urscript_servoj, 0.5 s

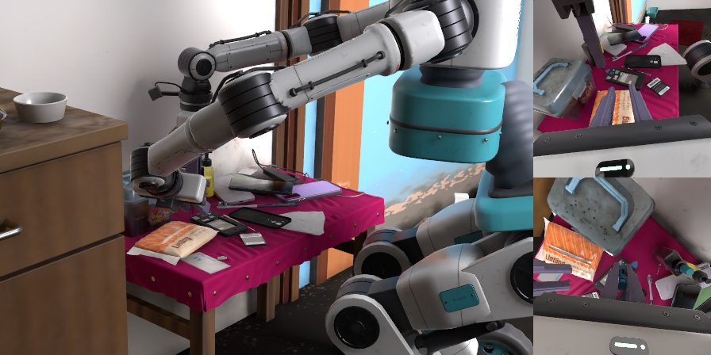R joints 68 6 -79 54 67 -82 -139, 559 -38 82, 2 2 -100, 12 -99 -2, 13. L joints 67 37 -103 66 -27 47 -104, 509 77 80, -1 -82 -57, -100 1 0, 30. Torso joints 88. Base. Camera -95 1618 706, 27 -91 -32, -96 -29 2
servoj([1.1888, 0.0981, -1.3848, 0.9478, 1.1746, -1.4321, -2.4288]) # right
rq_move(230) # right
servoj([1.1739, 0.6407, -1.8046, 1.1468, -0.4676, 0.8288, -1.8112]) # left
rq_move(196) # left
set_torso([0.088])
set_base([0.000, 0.000, 0.0000])

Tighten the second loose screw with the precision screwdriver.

servoj([1.1648, 0.0851, -1.3646, 0.9180, 1.1484, -1.4205, -2.2382]) # right
rq_move(255) # right
servoj([1.1733, 0.6395, -1.8045, 1.1443, -0.4672, 0.8300, -1.8114]) # left
